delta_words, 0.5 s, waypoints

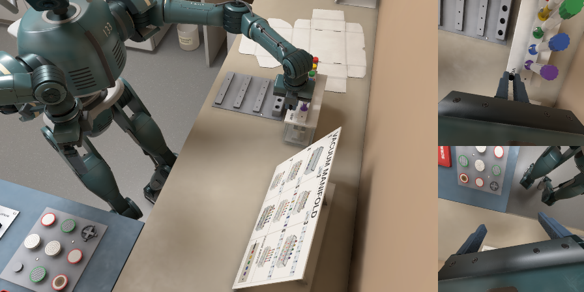R -355 684 529, -1 100 -1, -15 1 99, 110. L 192 818 786, 6 97 23, 95 1 -31, 11. Base. Camera 992, -3 79 61, 100 4 0

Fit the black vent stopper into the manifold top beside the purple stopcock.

R right 0 tipaway 0 L right 34 up 4 near 19 tipnear 1 close 11 B500500500
